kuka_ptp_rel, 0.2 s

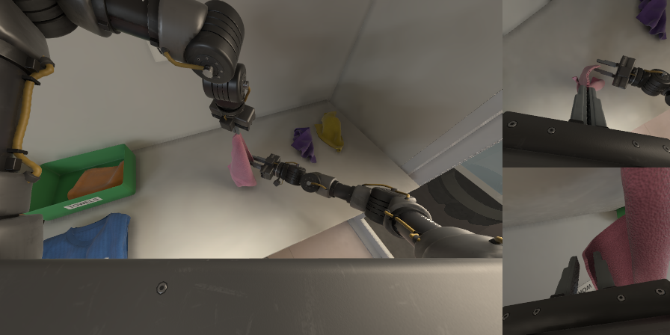R joints 39 26 -78 78 4 11 46, 585 -4 119, 49 86 -17, -87 50 0, 24. L joints 119 6 -111 110 -67 1 -13, 525 45 368, 34 -3 -94, -40 -91 -12, 2. Torso joints 843. Base. Head 0 56. Camera 121 0 746, 56 0 -83, 0 -100 0

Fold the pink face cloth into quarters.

R: GRIP(12.3)
